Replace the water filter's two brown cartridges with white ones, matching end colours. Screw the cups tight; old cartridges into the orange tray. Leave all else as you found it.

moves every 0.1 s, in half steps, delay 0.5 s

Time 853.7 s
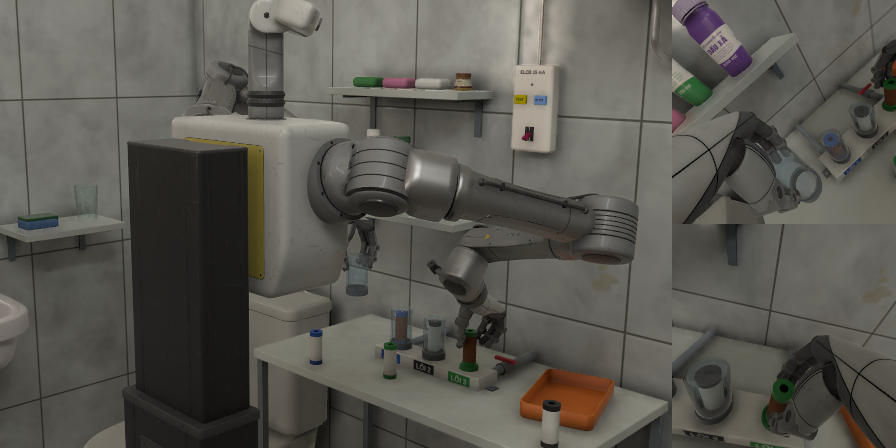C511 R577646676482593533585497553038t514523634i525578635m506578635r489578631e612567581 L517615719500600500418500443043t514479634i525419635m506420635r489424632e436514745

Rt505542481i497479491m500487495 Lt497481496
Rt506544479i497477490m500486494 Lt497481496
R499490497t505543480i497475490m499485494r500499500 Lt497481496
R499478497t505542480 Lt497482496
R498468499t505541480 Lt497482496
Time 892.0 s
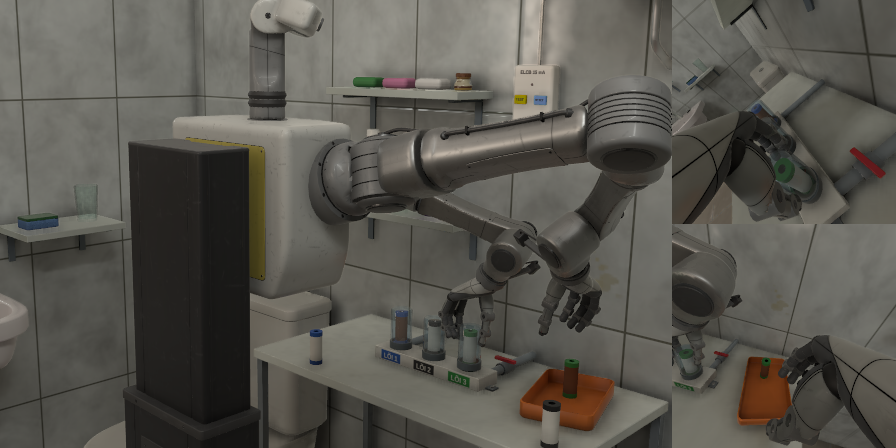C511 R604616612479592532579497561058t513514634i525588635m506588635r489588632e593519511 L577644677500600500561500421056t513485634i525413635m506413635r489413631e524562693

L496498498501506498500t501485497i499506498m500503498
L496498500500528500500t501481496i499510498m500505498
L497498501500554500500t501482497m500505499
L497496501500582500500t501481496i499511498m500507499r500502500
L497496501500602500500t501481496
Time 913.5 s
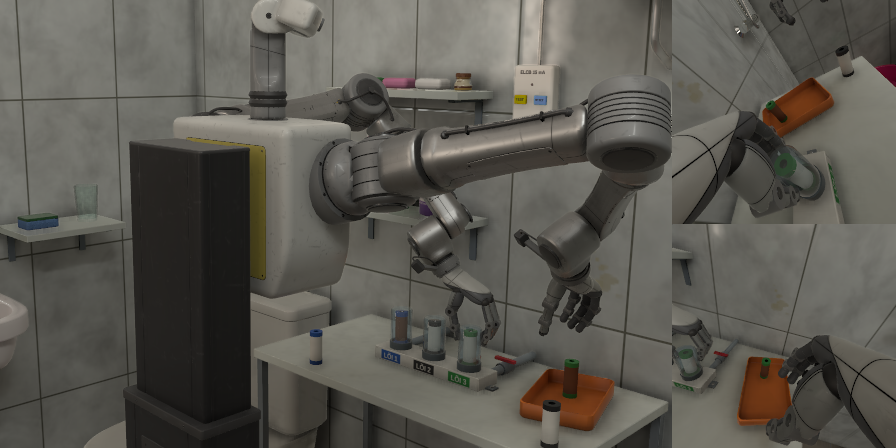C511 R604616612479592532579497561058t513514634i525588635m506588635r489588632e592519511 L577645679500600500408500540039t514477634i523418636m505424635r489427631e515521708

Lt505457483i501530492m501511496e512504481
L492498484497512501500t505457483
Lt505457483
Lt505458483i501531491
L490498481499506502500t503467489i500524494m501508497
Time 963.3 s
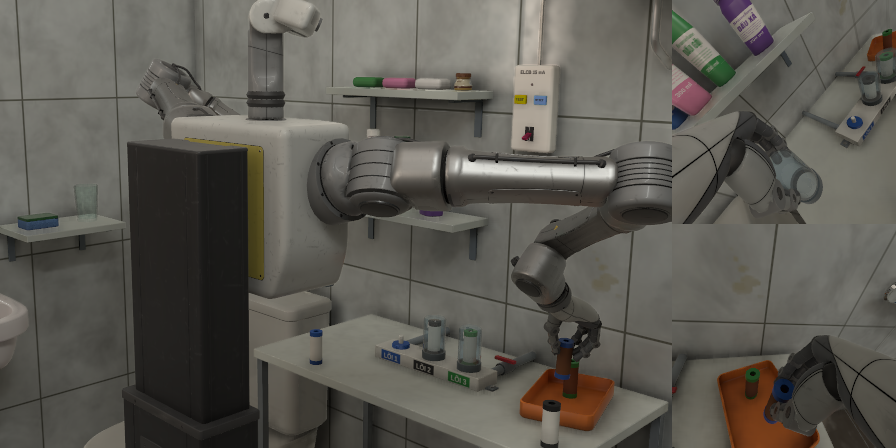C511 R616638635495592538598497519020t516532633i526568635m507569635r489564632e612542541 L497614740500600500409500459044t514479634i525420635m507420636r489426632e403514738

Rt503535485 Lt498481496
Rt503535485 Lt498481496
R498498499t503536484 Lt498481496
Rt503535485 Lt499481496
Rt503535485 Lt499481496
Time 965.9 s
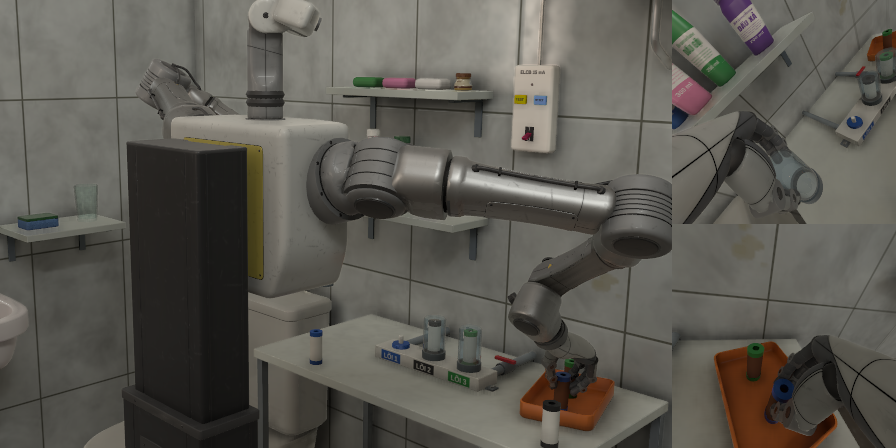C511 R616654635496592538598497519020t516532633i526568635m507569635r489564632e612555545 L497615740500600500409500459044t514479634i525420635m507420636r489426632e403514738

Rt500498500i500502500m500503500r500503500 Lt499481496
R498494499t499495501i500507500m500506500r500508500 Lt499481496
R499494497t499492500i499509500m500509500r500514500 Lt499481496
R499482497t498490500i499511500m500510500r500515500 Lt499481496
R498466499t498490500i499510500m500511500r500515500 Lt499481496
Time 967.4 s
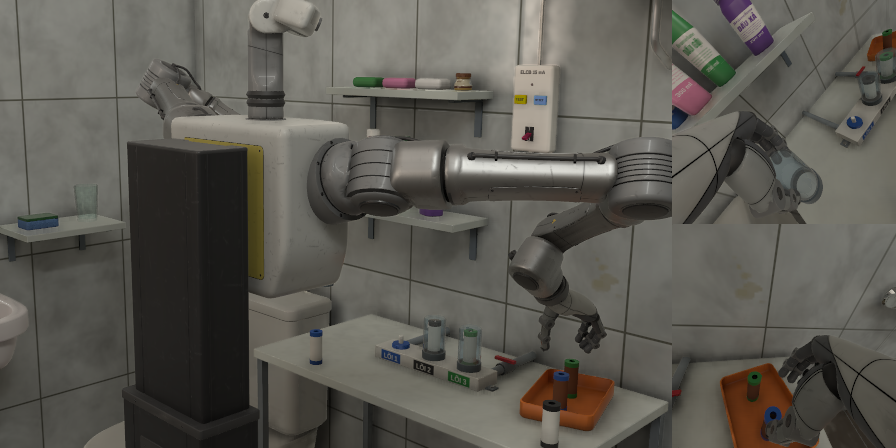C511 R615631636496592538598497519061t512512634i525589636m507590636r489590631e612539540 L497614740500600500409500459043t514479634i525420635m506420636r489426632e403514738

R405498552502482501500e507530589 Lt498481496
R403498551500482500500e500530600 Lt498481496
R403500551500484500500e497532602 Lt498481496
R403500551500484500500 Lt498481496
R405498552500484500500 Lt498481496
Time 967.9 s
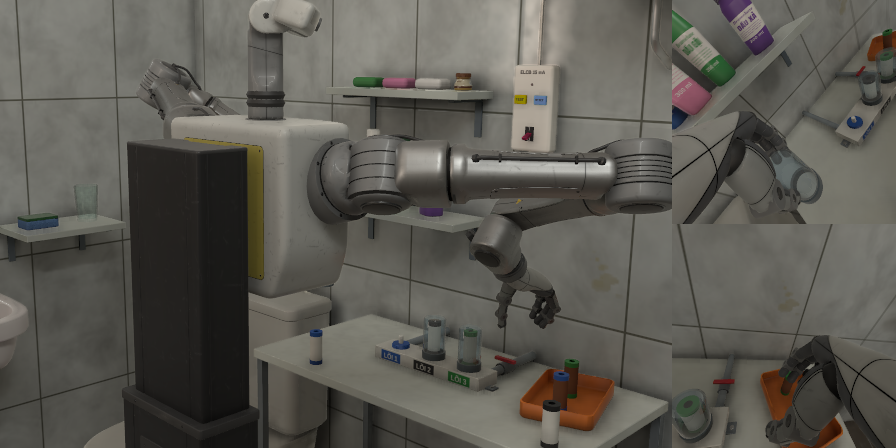C511 R593625648491593537595497532061t512512634i525589636m507590636r489590631e615542555 L497615740500600500409500459043t514479634i525420635m506420636r489426632e403514738

R406498550500484500500 Lt498481496
R406498550501482503500 Lt498481496
R406498550501482503500 Lt498481496
R406498550500484500500 Lt498481496
R404500550500484500500 Lt498481496
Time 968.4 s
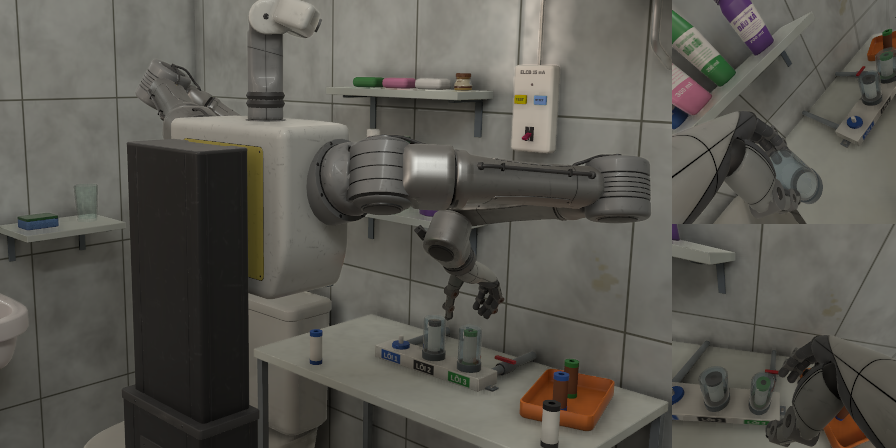C511 R565625664485593535588496547061t512512634i525589636m507590636r489590631e614552586 L497615740500600500409500459044t514479634i525420635m506420636r489426632e403515738

R405500552502484501500 Lt498481496
R406498550502484501500 Lt498481496
R406496550502484501500 Lt498481496
R406498550500482500500 Lt498481496
R406498550500482500500 Lt498481496
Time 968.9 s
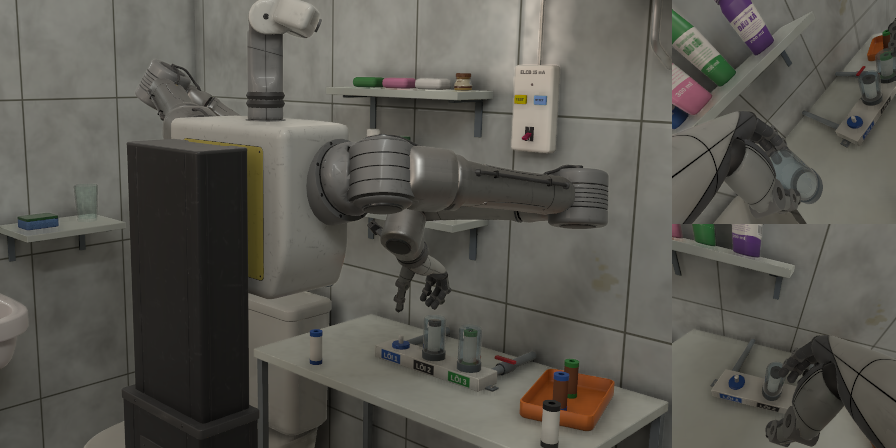C511 R543625676480593532581497559061t512512634i525589636m507590636r489590631e607558607 L497615740500600500409500459044t514479634i525420635m506420636r489426632e403515738

R406498550502484501500 Lt498481496
R409510547502484501500 Lt498481496
R417526546502484501500 Lt498481496
R439552533502490501500 Lt498481496
R465572518502494501500 Lt498481496
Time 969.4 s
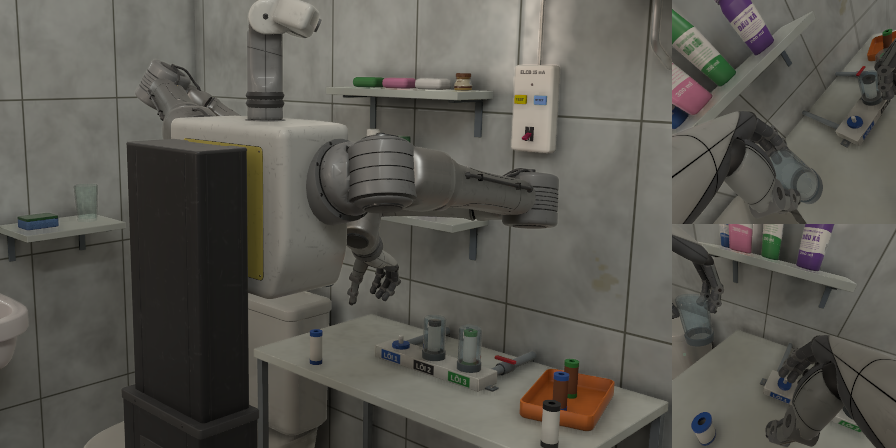C511 R517625691476593529571497570061t512512634i525589636m507590636r489590631e591562630 L497615740500600500409500459044t514479634i525420635m506420636r489426632e403515738

R487568505 Lt498481496
R499548497 Lt498481496
R504524495 Lt498481496
R502508496 Lt498481496
Lt498481496
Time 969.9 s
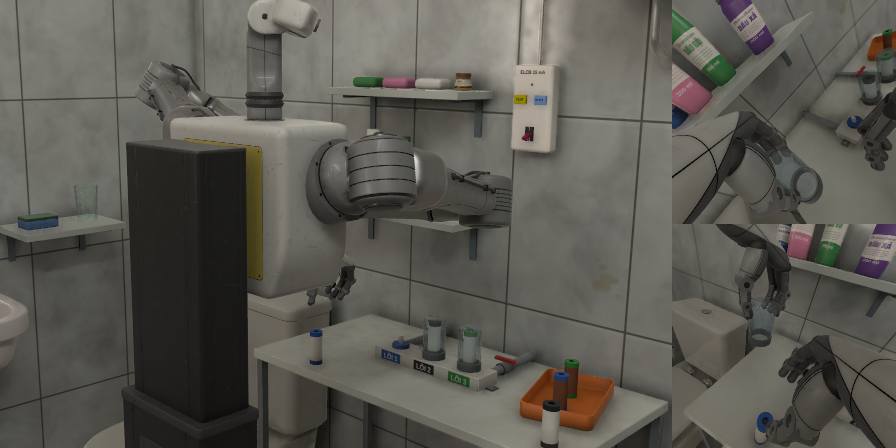C511 R495631703472593525561497579061t512512634i525589636m507590636r489590631e574567644 L497615740500600500409500459044t514479634i525420635m506420636r489426632e403515738

Lt498481496
Lt498481496
Lt498481496
R502498496 Lt498481496
R502498494 Lt498481496
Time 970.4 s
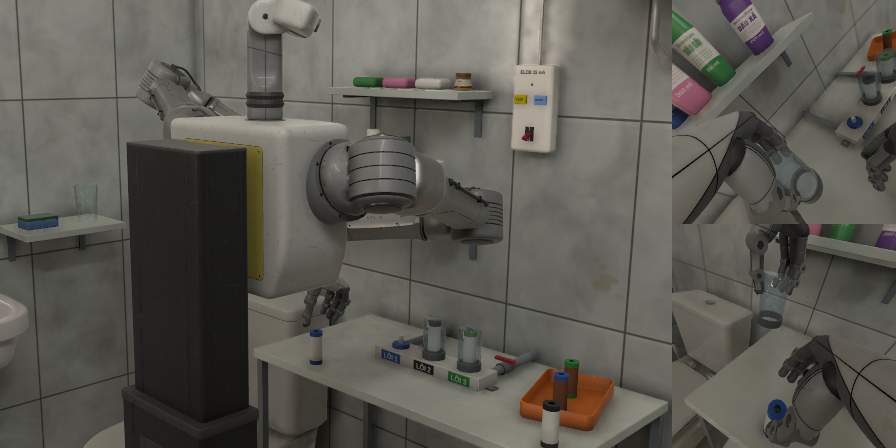C511 R493642704472593525560497580061t512512634i525589636m507590636r489590631e572573644 L497614740500600500409500459044t514479634i525420635m506420636r489426632e403515738

Lt498481496
Lt498481496
Lt498481496
Lt498481496
R499506497t500503500i500497500m500497500r500497500 Lt497481496
R500518500t501508500m499498500 Lt497481496
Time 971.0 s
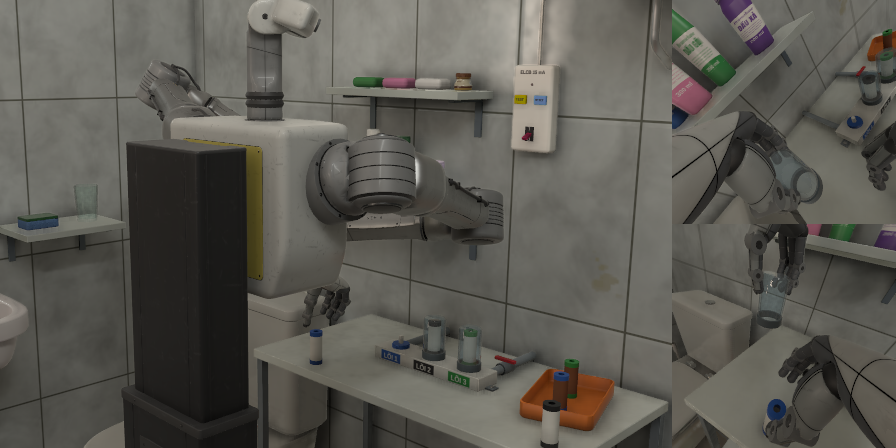C511 R494642704472593525560497580061t512512634i525589636m507590636r489590631e572573644 L497615740500600500409500459044t514479634i525420635m506420636r489426632e403515738

R500532500t500502500i500499500r500499500e495526491 Lt497481496
R499544497t500504500i500498500m500498500r500499500 Lt497481496
R500548496t500498500i500500499 Lt497481496
R499540497m500499500 Lt497481496
R501528498i500501500 Lt497481496
Lt497481496
R502502496 Lt497481496
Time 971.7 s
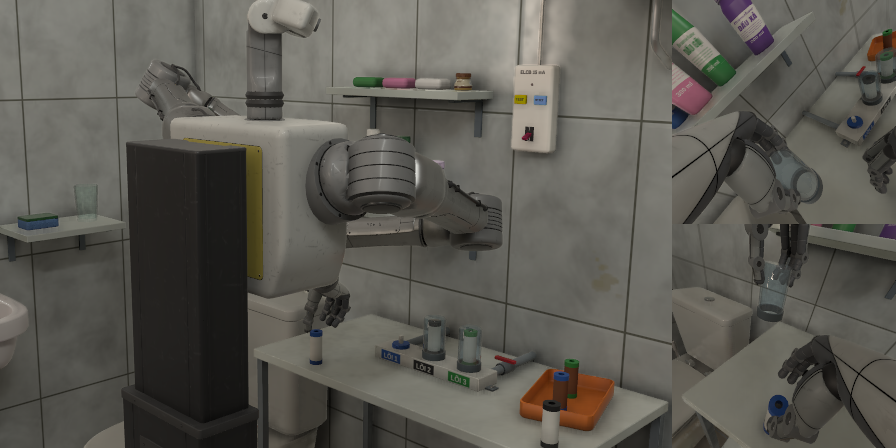C511 R494647704472593525560497580055t513517634i525587636m506588636r489588631e571576643 L497614740500600500409500459044t514479634i525420635m506420636r489426632e403514738

Lt497481496
Lt497481496
Rt500503500i500497500m500496500r500497500 Lt497481496
R499498497t501506500i500493500m500493500r500494500 Lt497481496
Rt502510500i500490500m500490500r500491500 Lt497481496
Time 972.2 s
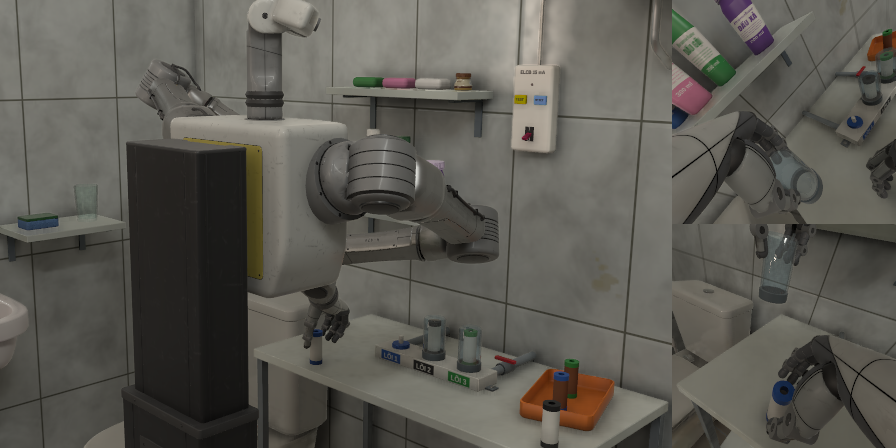C511 R494655704472592525560497580055t513515634i525587635m506587636r489587631e569581641 L497615740500600500409500459044t514479634i525420635m506420636r489426632e403514738

Rt502511500i500489500m500489500r500489500 Lt497481496
Rt502510500i500489500m500489500r500489500 Lt497481496
Rt501509500i500489500m500489500r500489500 Lt497481496
Rt501509501i500494500m500494500r500494500 Lt497481496
Rt500498500i500494500m500499499r500496500 Lt497481496
Rt501514496i499492498m500495498r500495500 Lt497481496
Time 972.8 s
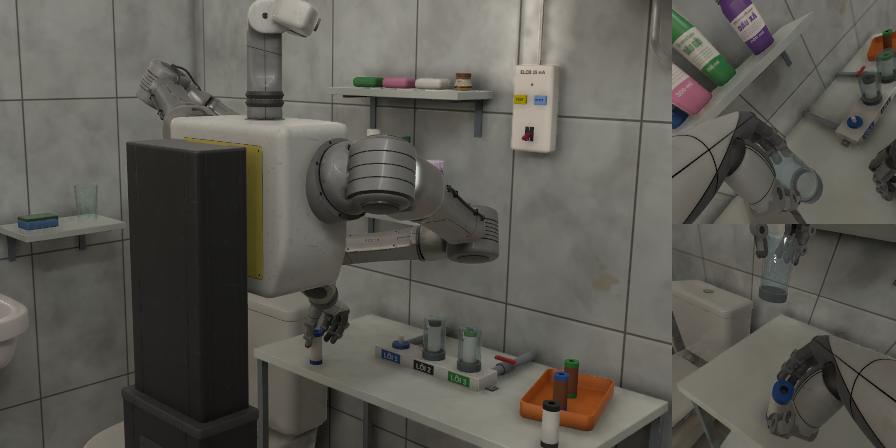C511 R494655704472593525560497580040t514522634i525579636m506579636r489580631e569581641 L497615740500600500409500459044t514479634i525420635m506420636r489426632e403514738

Rt503530488i498483494m500489496 Lt497481496
Rt505539483i497481492m500487495 Lt497481496
Rt503531488i497484493m500489495 Lt497481496
R500492496t503531488i497481493m499486495r500497500 Lt497481496
R499478497t503530489 Lt497481496
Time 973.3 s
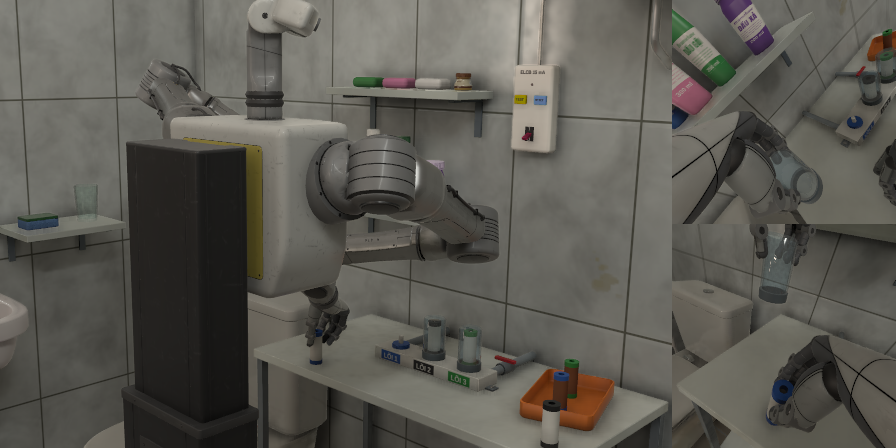C511 R494655704472593525560497580025t515528635i525568636m506570636r489568631e569581641 L497614740500600500409500459044t514479634i525420635m506420636r489426632e403514738

R501456498t503530488 Lt497481496
R501430498t503530489 Lt497481496
R501410498t503529489i497482493 Lt497481496
R499398497t503532487i496480492 Lt497481496
R507396499500502500500t504534486i496479492m500486494e519444508 Lt497481496
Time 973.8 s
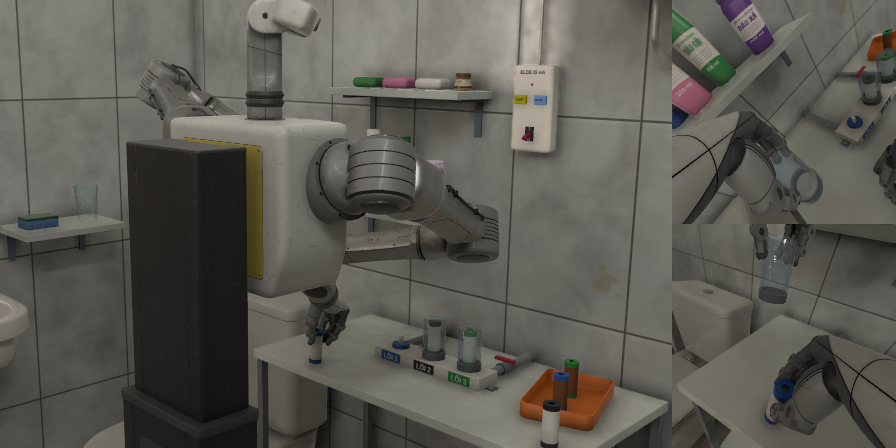C511 R494654704472593525560497580021t516532634i525568636m506570636r489562631e570581641 L497615740500600500409500459044t514479634i525420635m506420636r489426632e403514738

R522400500498504499500t504536484i496477491m500485494 Lt497481496
R544414503498508499500t504536485 Lt497481496
R572434510498514499500t504535485i497477491 Lt497481496
R591458511497520497500t503535485i497478491m501485494 Lt497481496
R599480512497522497500t503534486m501486494 Lt497481496
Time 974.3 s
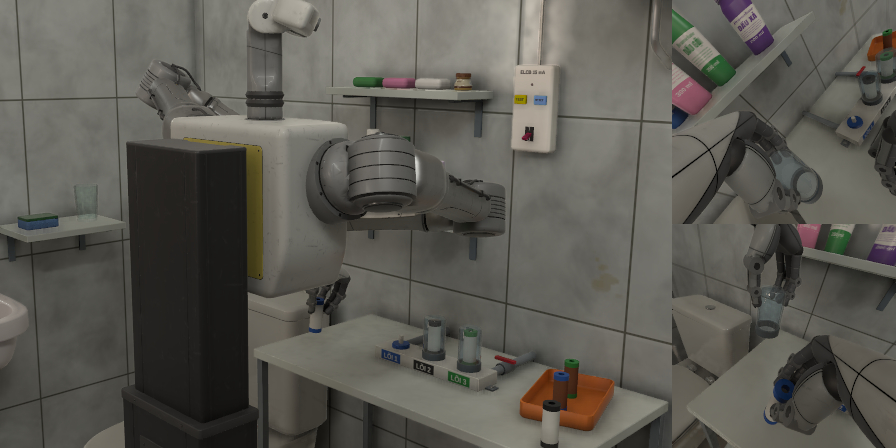C511 R494631704472592526561496579020t516532634i525568636m505569636r489561631e574567644 L497615740500600500409500459044t514479634i525420635m506420636r489426632e403514738

R602494514497522497500t503533487i497479492 Lt496481496
R602498514497522497500t503532487i497480492e539496462 Lt496481496m501507499
R601502513497522497500t502531487 Lt496481496
R595512511497522497500t502531488i497481493 Lt496481496
R581530509499518497500t502531488i498481493 Lt496481496m500507498
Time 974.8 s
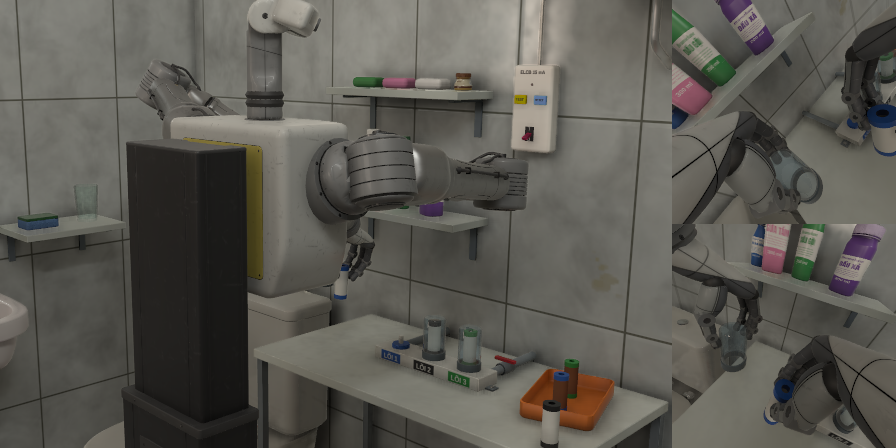C511 R513616707477594527571497570020t516532634i525568636m506570636r489561631e584555639 L497615740500600500409500459044t514479634i525420635m506420636r489426632e403514738

R556550506499512497500t502532488 Lt496481496
R534564501499508497500t502531488 Lt496481496
R513568499t502531488 Lt496481496
R503560497t502531488m499487494 Lt497481496
R499548497t502530488 Lt497481496
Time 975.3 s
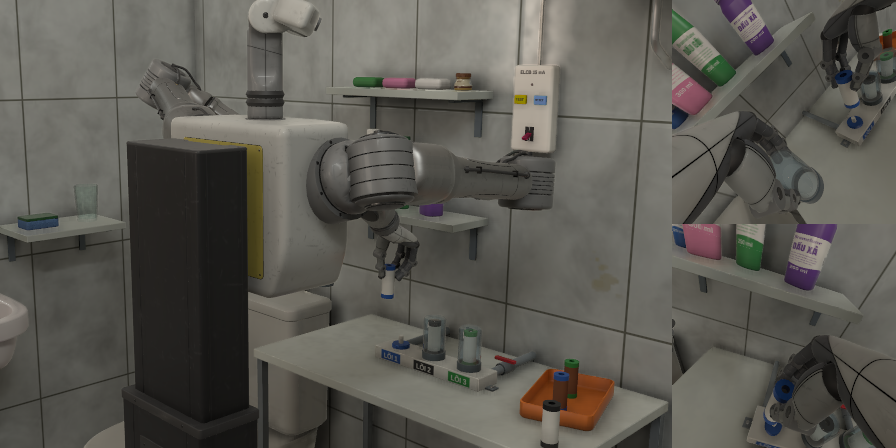C511 R539619711484595528583498556021t515532634i525568636m507570636r489561631e593555630 L497615740500600500409500459044t514479634i525420635m507419636r489426632e403514738

R500530496t502530488 Lt497481496
R500514496t502531488m500487495 Lt497481496
Rt502532487i496480492 Lt497481496
Rt503533487m500486494 Lt497481496
Rt502532487 Lt497481496
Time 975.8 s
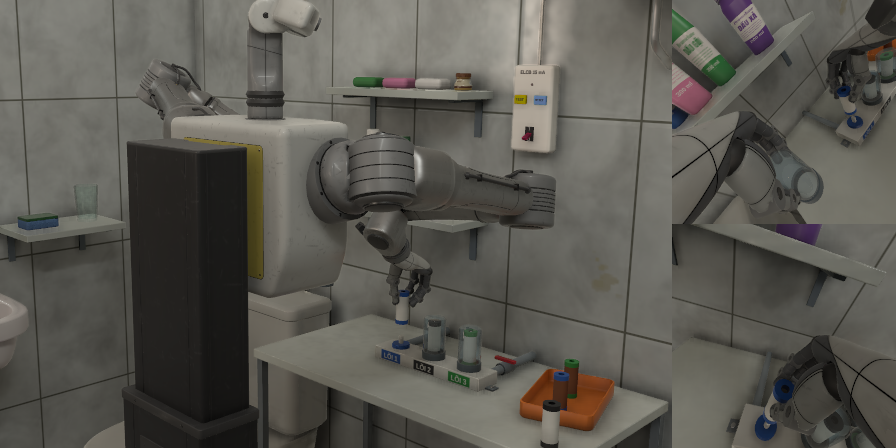C511 R543636712486595528585497553020t515532634i526567636m506569636r489561631e592564629 L497615740500600500409500459044t514479634i525420635m507420636r489426632e403514738

Rt502532487 Lt497481496
Rt502533487 Lt497481496
R497500497502500496500t502533486 Lt497481496
R494504498501500492500t502533486 Lt497481496
R494508498t502533486 Lt497481496
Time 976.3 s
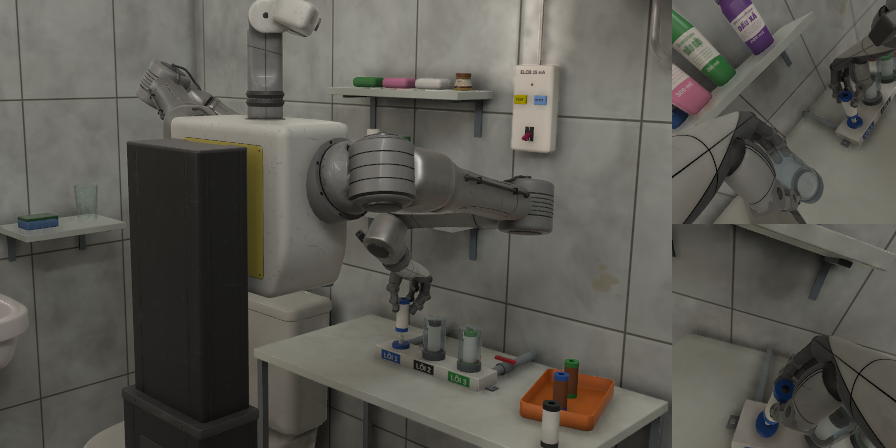C511 R543638711486595528585497553020t516532634i525568636m506569636r489561631e591565629 L497615740500600500409500459044t514479634i525420635m507420636r489426632e403514738

R499510497499500497500t502533486i497479492 Lt497481496m500508498
R502510496t502533486 Lt497481496
R502510496t502534486 Lt497481496
R499508497t502534486 Lt497481496
R499508497t502534486 Lt497481496
R499508497t502534486 Lt497481496
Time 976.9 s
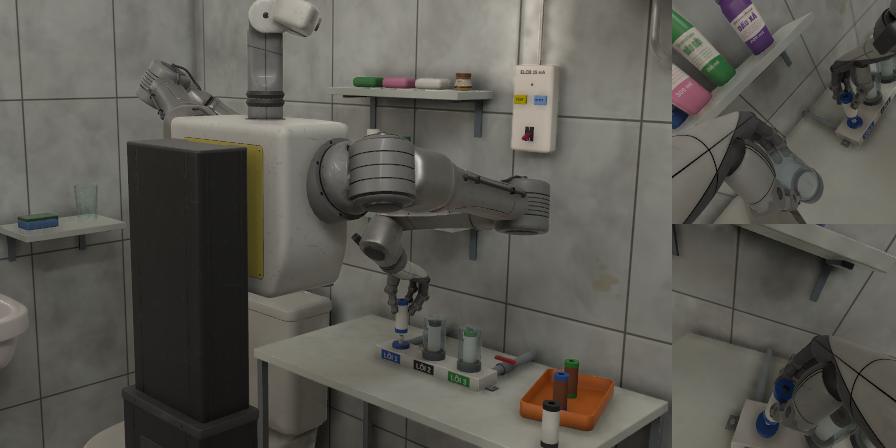C511 R543639712489595528584494553020t516532634i525568636m506569636r489561631e590566630 L497615740500600500409500459044t514479634i525420635m507420636r489426632e403514738

R500510496t502534486 Lt497481496
R500510496t502533486 Lt497481496
R502512496t501533487 Lt497481496
R501512498t501533487 Lt497481496
R499512497t501533486e494518500 Lt497481496
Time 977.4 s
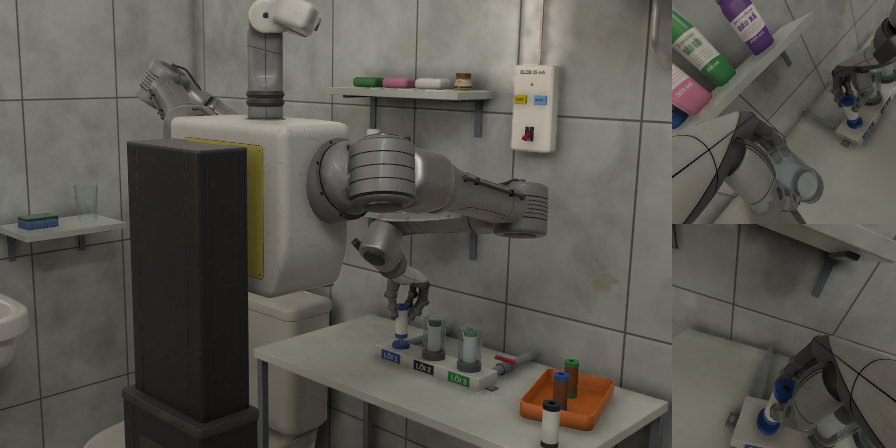C511 R543642712489596528584494553020t516532634i524568636m506569636r489561631e589567630 L497614740500600500409500459044t514479634i525420635m507420636r489426632e403514738

R499512497t501533487 Lt497481496
R502512496t501533487 Lt497481496
R502512496t501534486 Lt497481496
R500516496t501534486 Lt497481496
R500520496t501534486 Lt497481496
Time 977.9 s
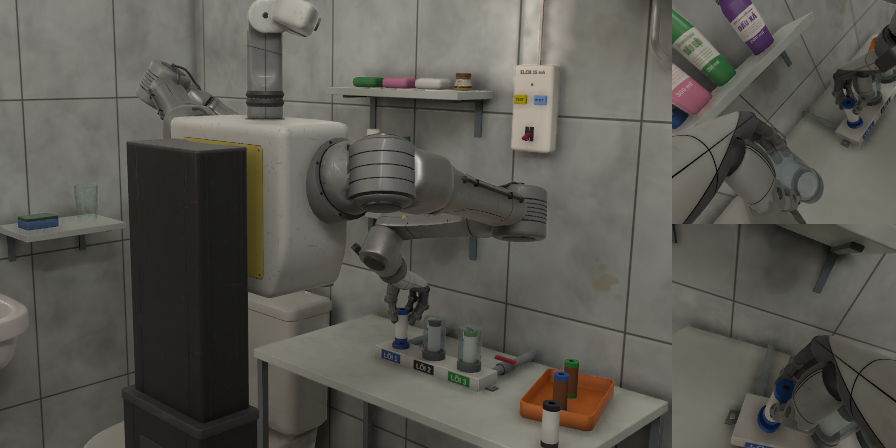C511 R543644712490596528584494553020t516532634i524568636m506569636r489561631e589569630 L497615740500600500409500459044t514479634i525420635m507420636r489426632e403514738

R502524496t504536484i498477491 Lt497481496
R502526496t504537484 Lt497481496
R502528496t505539482i497476490m500485495 Lt497481496
R502528496t505540482i496476490 Lt497481496
Rt505540482 Lt497481496
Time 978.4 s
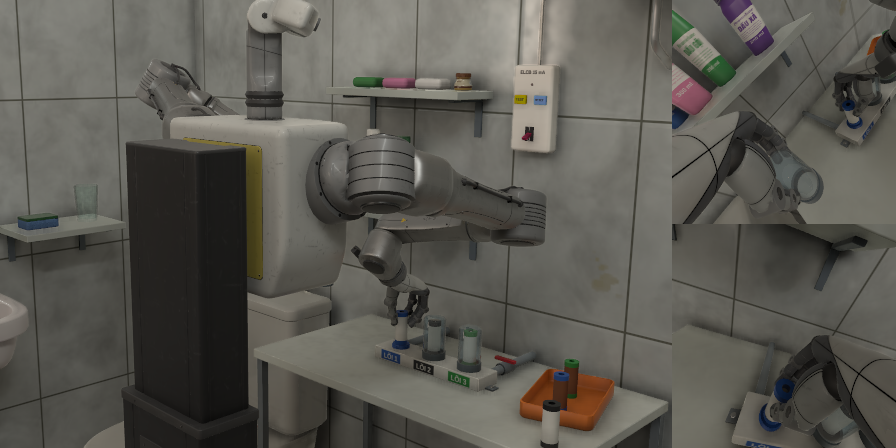C511 R543646712490595528584493553020t516532634i524568636m506569636r489561631e588571630 L497614740500600500409500459044t514479634i525420635m507420636r489426632e403514738

Rt505541481i498475490 Lt497481496
Rt505540481 Lt497481496
R502520496t504533486i498480492m500488496 Lt497481496
R501510498t501513497i498492498m500495499 Lt497481496
R501498498t500499500i498500500m500499500 Lt497481496
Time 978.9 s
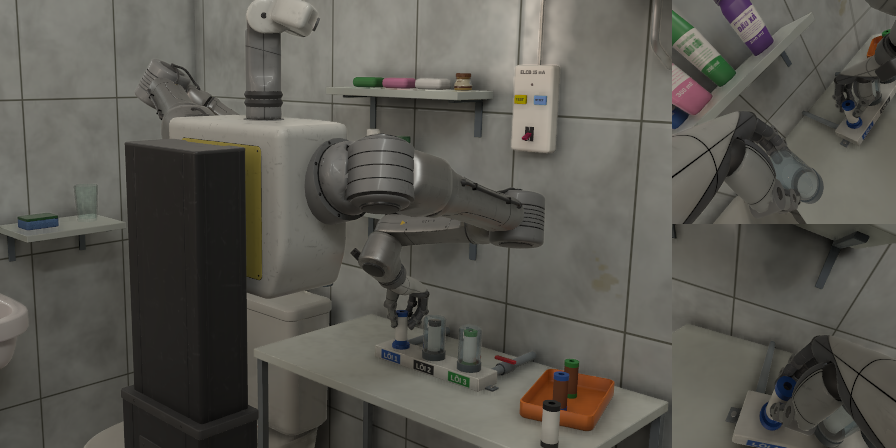C511 R543647712490595529584493553020t516532634i524568635m505569635r489561631e588572630 L496614740500600500409500459044t514479634i525420635m507420636r489426632e403514738

R499496497t500499500i499501500m500500499r500501500 Lt497481496
R499496497i499501500m500501500r500502500 Lt497481496
R499494497t500500499i499501500m500501500 Lt497481496
R499492497t500499500i499503500m500503500r500503500 L500496494500498500500t497481496
R499480497t499495500i499507500m500507500r500508500 L508498490500494500500t497481496
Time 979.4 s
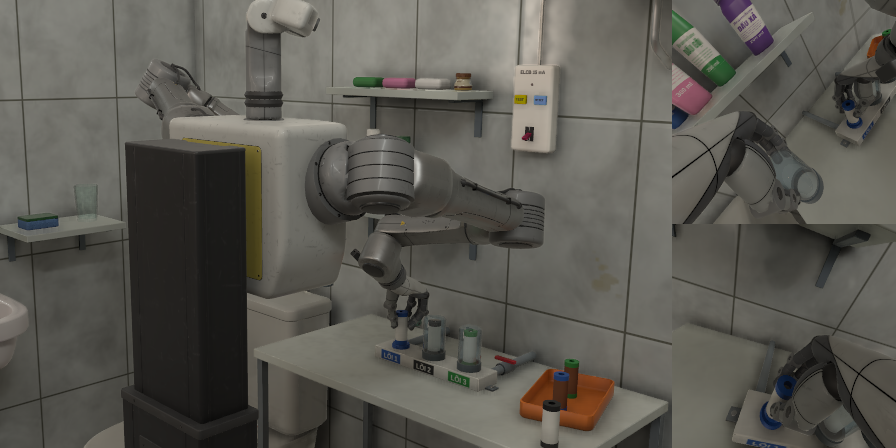C511 R543647712490595528584493553020t516532633i526568635m505570635r489561631e588572630 L497615740500600500409500459044t514479634i525420635m507420636r489426632e403515738

R500464496t499491500i499510499m501511499r500511500 L517500485500488500500t497481496
R502436496t498490500i500511499m501512500r500516500 L531498476500480500500t497481496
R503414493t498490500i500511500m501511500r500513500 L545496469500472500500t498481496
R511408472t499492500i501508500r500514500 L556496464502466501500t498481496
R523418444501498503500r500509500 L559496461502462501500t498481496
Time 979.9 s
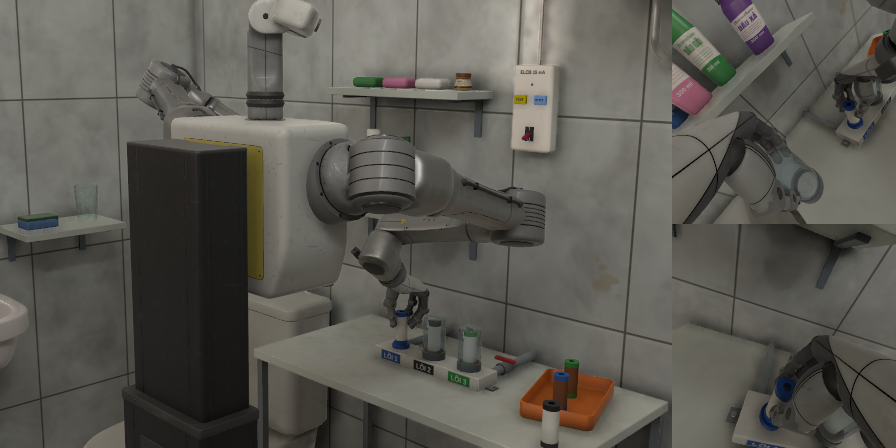C511 R542646712490596528584494553026t515529633i525570636m505572635r489563631e588571630 L497614740500600500409500459044t514479634i525420635m507420636r489426632e403514738

R535444419503496503500e558468431 L560496460502462501500t498481496e611512524
R543470401503496503500i500501500 L560496460502462501500t498481496e618512518
R544486393502496505500 L560496460502462501500t498481496e618514512
R545488391500494504500m500499500 L558498459500462500500t498481496e620516503
R544490393501494503500 L557500461500462500500t498481496
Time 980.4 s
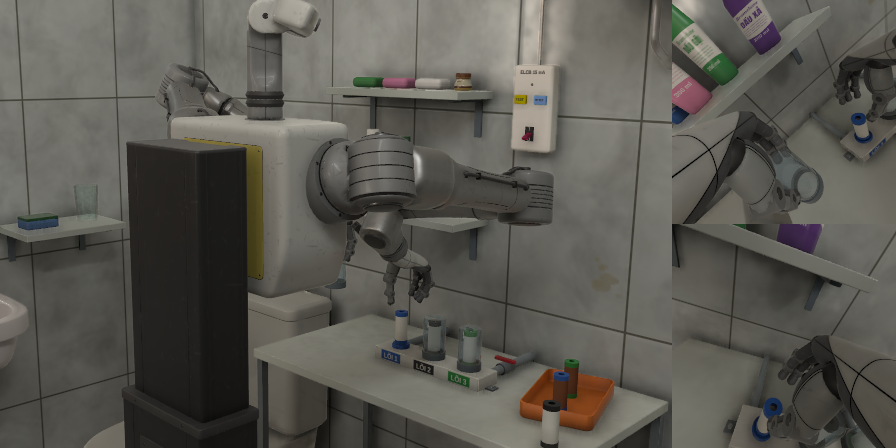C511 R544627708489595528584494553055t513516634i525586635m506588635r489584631e595557626 L507614734500600500421500438044t514479634i525420635m507420636r489426632e421517744

R544488393503496503500 L557498461500462500500t498481496
R545490391502496505500 L557496461502462501500t498481496
R544488393500494504500 L559496461502462501500t498481496
R541488398500494504500 L559498461500462500500t498481496
R538488406503496503500 L553502465500462500500t498481496
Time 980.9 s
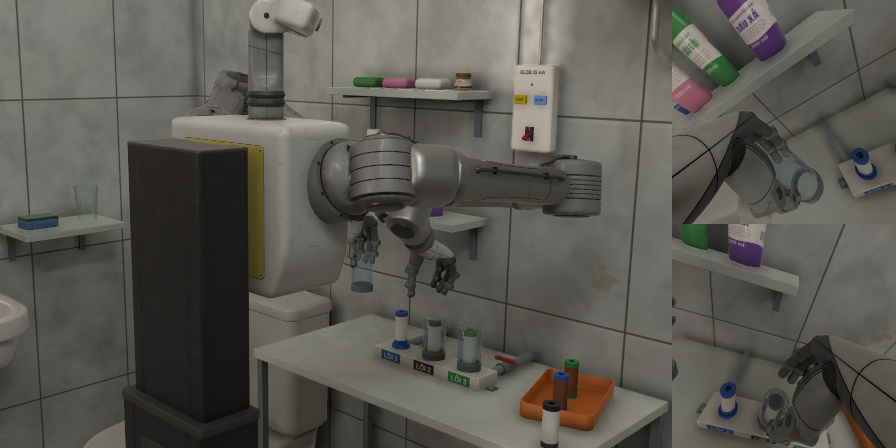C511 R554621686485594530583495556058t513514634i525587635m506588635r489588631e608553606 L521614725500600499444500417044t514479634i525420635m507420636r489426632e445520746

R528490425501498503500 L537514474500462500500t498481496
R519494449499498502500 L519528484501462498500t498481496m499508497
R508496475 L507540494501462498500t498481496
L502546501500462500500t498481496
L497548501500464500500t498481496
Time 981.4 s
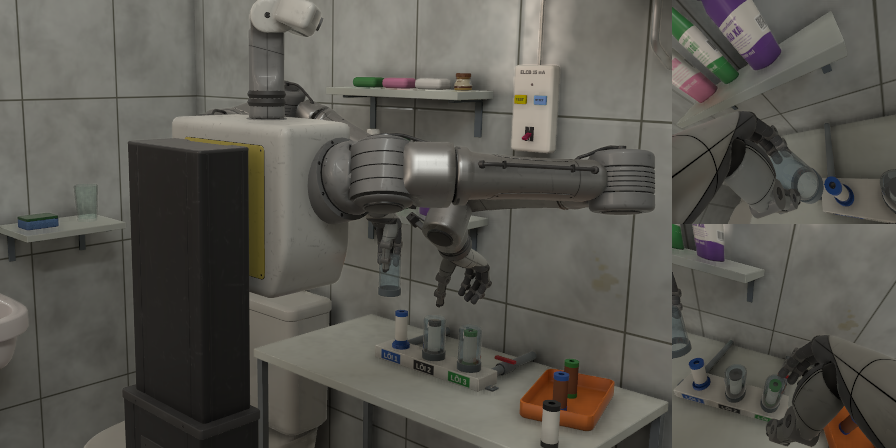C511 R565617658481593531580496560057t513514634i525587635m506587635r489588631e616545572 L537614715500600500477500403044t514479634i525420635m507420636r489426632e473525741

L497548501500464500500t498481496
L496548500501462498500t498481496
L496546498500462500500t498481496
L496544498500464500500t498481496e525536482
L497544501500466500500t498481496e525520482
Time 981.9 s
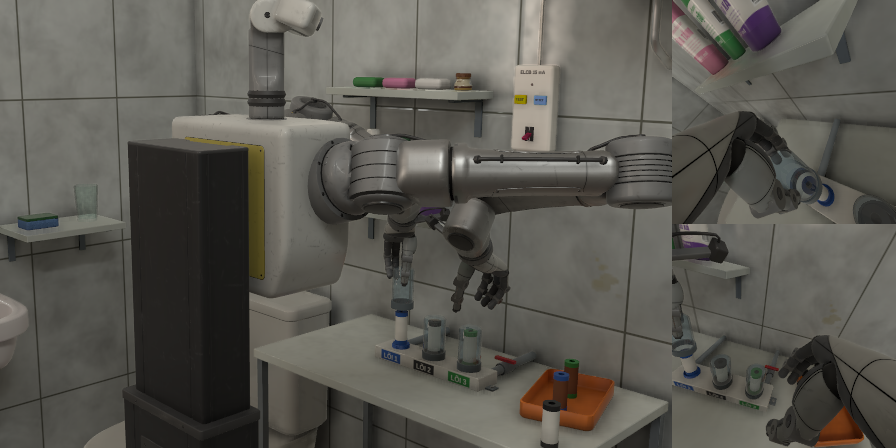C511 R570616646479592532579497561057t513514634i525587635m506587635r489588631e615540554 L543622711500600500512500401043t514479634i525420635m506420635r489426632e487535736

L497538501501474498500t498481496e522518483
L497532501501484498500t498481496
L496526498t498481496
R496498500 L496518500t498481496
L497508501500500500500t497481496
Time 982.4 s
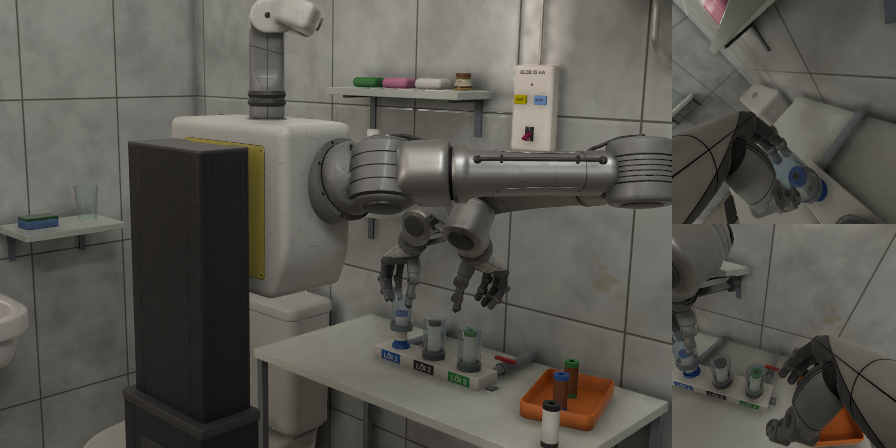C511 R570616646479593532579497561057t513514634i525587635m506587635r489588631e615540554 L543634711500600500545500411043t514479634i525420635m506420635r489426632e493547732

Lt498480496i499511498m500507499
L497506501t498479496
Lt498479496
Lt498480496
Lt498480496
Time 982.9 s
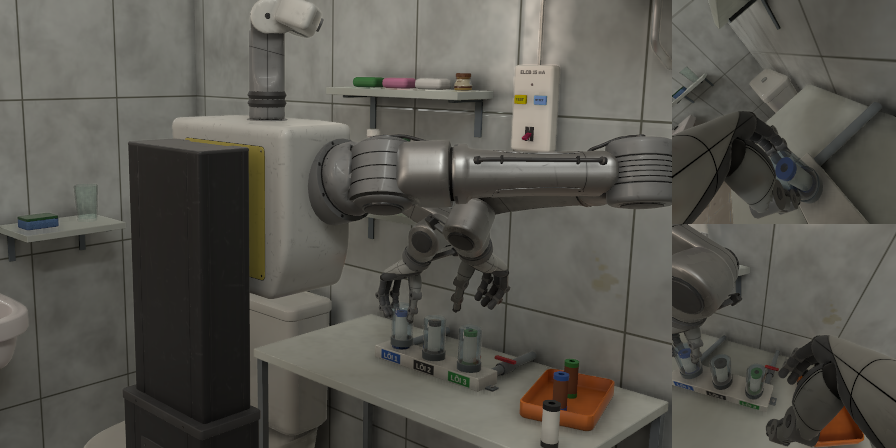C511 R570616646479592532579497561057t513514634i525587635m506587635r489588631e615540554 L543642711500600500556500417043t514480634i525421635m506421635r489426632e496551730

R497498503 Lt498479495i499510498
R496498505 Lt498479496m501506499
Lt498479496
Lt497479496
Lt498479496
Lt498479496
L497504501500506500500t498479496
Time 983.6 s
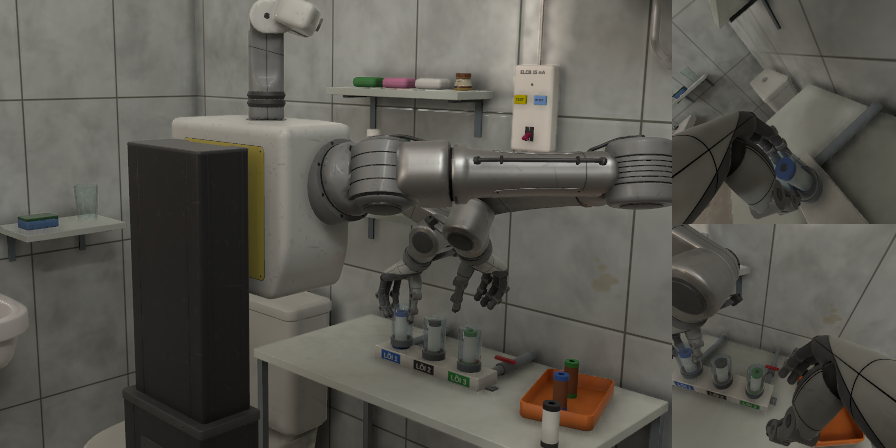C511 R570616647479592532579497561057t513514634i525587635m506587635r489588631e615540555 L543642711500600500557500418043t513480634i525421635m506421635r489426632e496552730

L497504501500530500500t498479496
L499504502498556499500t498479496
R496498500 L502502501498584499500t497482496i499513498m500509498
L502502501500602500500t497482496
L503502499500608500500t497482496
L503500499498610499500t497481496
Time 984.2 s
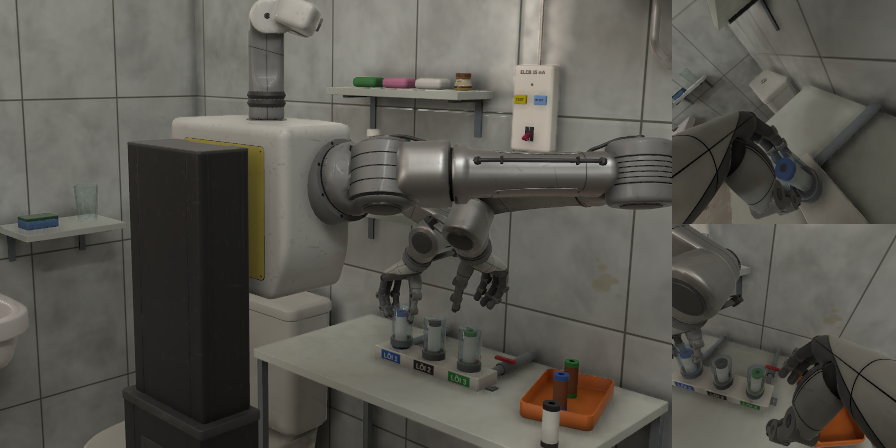C511 R570616647479592532579497561057t513514634i525587635m506587635r489588631e615540555 L543643711500600501550501413043t514478634i525419635m507419636r489426632e496551730

L503500497498612499500t497481496
L502500496499612497500t497480496i499511498m500507498
L502500496499610497500t498480496e446452521
L502500494500610500500t498480496
L500500494500610500500t498479496e461464512
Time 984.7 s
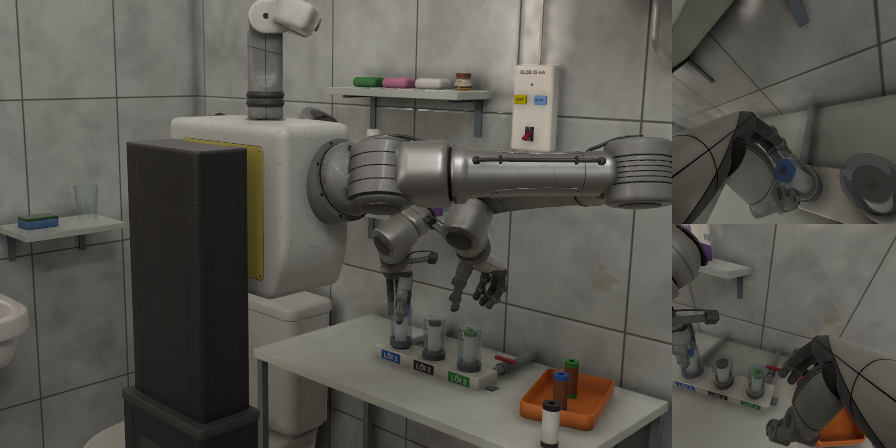C511 R569616647479592532579497561057t513514634i525587635m506587635r489588631e615540555 L543643712499600500476500403044t514479634i525420635m507420636r489426632e490541734

L499500493498612499500t498479496e480468502
L500500494497612497500t498479496
R499500497 L500498494499606497500t498479496
L500498496500590500500t498479496
L500498496499570502500t498479496
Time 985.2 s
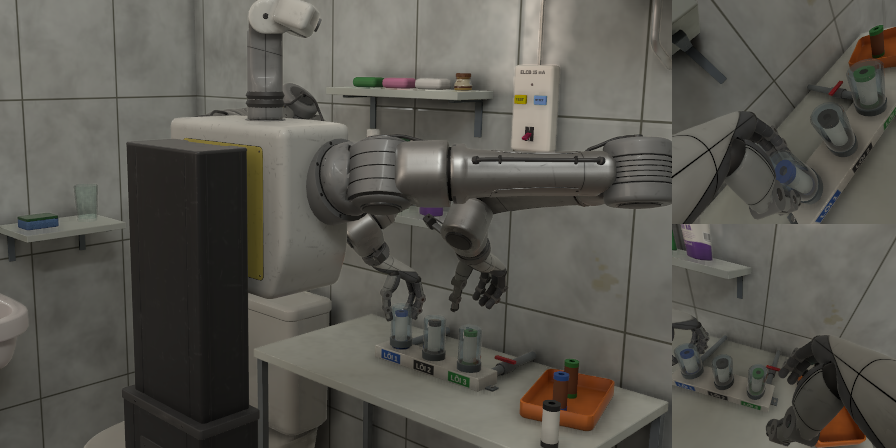C511 R569616647479593532579497561057t513514634i525587635m506587635r489588631e615540555 L543643712499600501403499476044t513481634i525421635m506421635r489426632e475526741

L497498497499540502500t498479496
Lt498479496m500505499
Lt498478496
Lt498478496
Lt498485497i500507499m500504499
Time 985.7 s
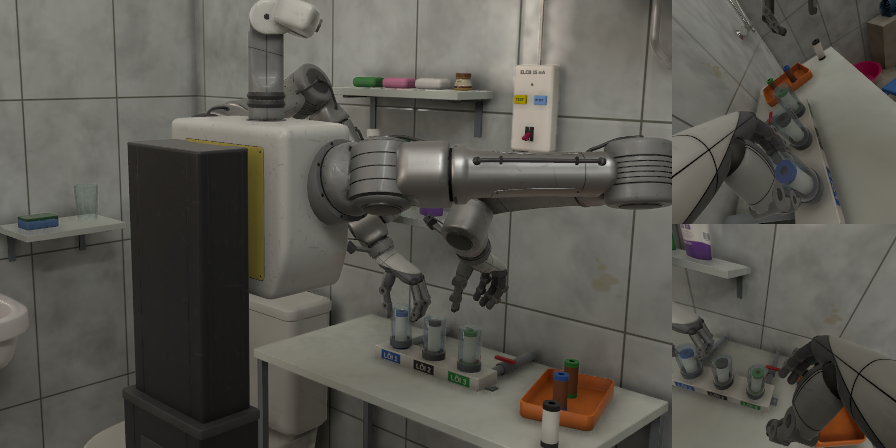C511 R570616647479593532579497561057t513514634i525587635m506587635r489588631e615540555 L543643712500600500415500553044t513481634i525421635m507421635r489426632e484516734

Lt499496500i500502500m500501500
L497496497t500501500i500499500m500499500
L497496497498498499500r500499500
L499496497498492499500t500500499i500499500m500499500r500498500
L499498497501470498500t500500499i500499500m500499500
L499498497501444498500t500502500i500496500m500496500r500496500
L499498497500418500500t500503500i500494500m500494500r500492500
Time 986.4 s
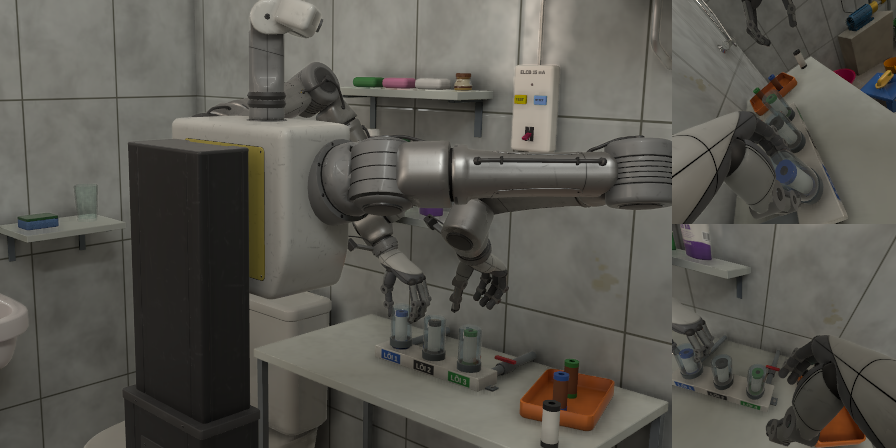C511 R570616647479593532579497561057t513514634i525587635m506587635r489588631e615540555 L543643712499600500421499562046t513482634i525420635m507420636r489426632e489515731

L497500497500402500500r500490500
L494500500500394500500r500492500
L494498504500392500500t500499500e445608534
L498496504501392498500t500498500
L501498498503392499500e541568491
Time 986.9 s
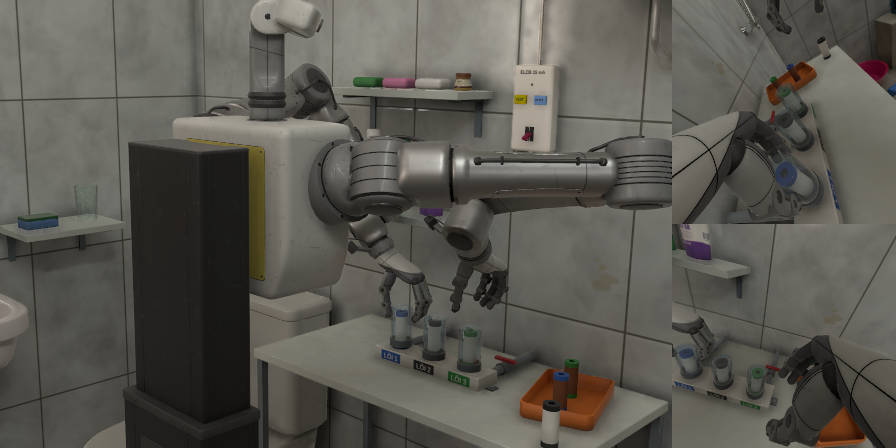C511 R570616647479592532579497561057t513514634i525587635m506587635r489588631e615540555 L544643711500600500404500528054t512487634i525416635m507416636r489421632e480518737

L501498498503392499500
L501498498503390499500
L499500497502390501500
L498500499502392501500
L498500499502392501500
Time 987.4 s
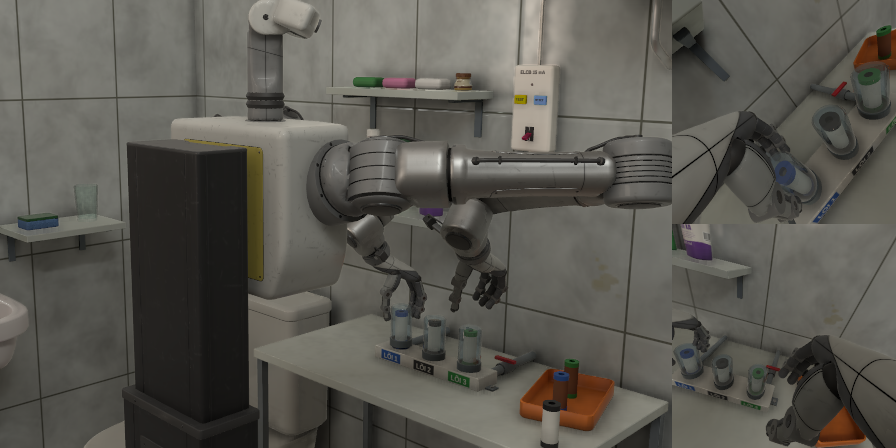C511 R569616647479593532579497561057t513514634i525587635m506587635r489588631e615540555 L543643712499600499422499437056t513486634i525414635m507413636r489413632e470541744

L499500497502396501500e556536462
L499500497501412503500e555502466
L500498500502432501500e548480472
L499496502502462501500
L498498499
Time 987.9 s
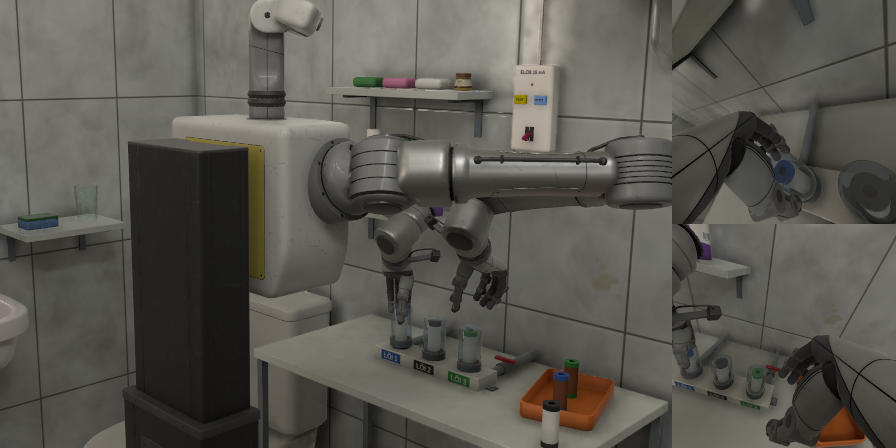C511 R570616647479593532579497561057t513514634i525587635m506587635r489588631e615540555 L543643712501600499510499400056t513486634i525414635m507413636r489413632e485556736

hold
hold
L497498501
hold
L497498503
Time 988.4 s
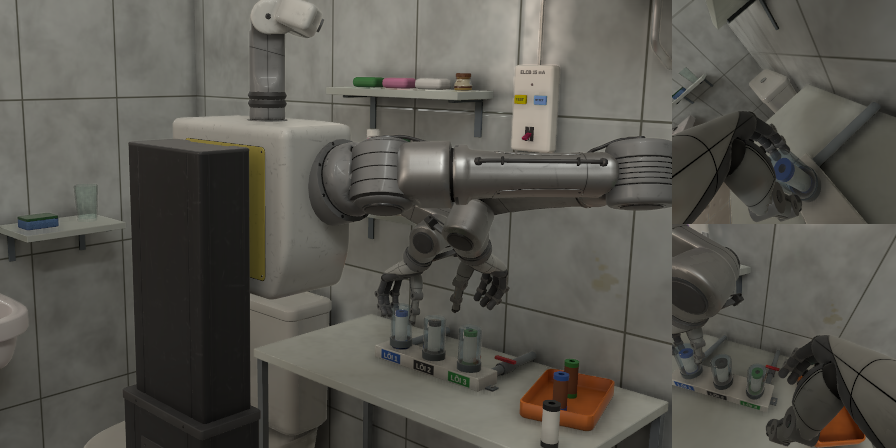C511 R570616647479592532579497561057t513514634i525587635m506587635r489588631e615540555 L544643711500600500557500418056t513486634i525414635m507413636r489413632e494555731

L496498505
hold
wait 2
Lt501497500i500503500m500504499r500503500
Lt501493500i500507500m500507499r500507500
Lt502490500i500510500m500510500r500510500
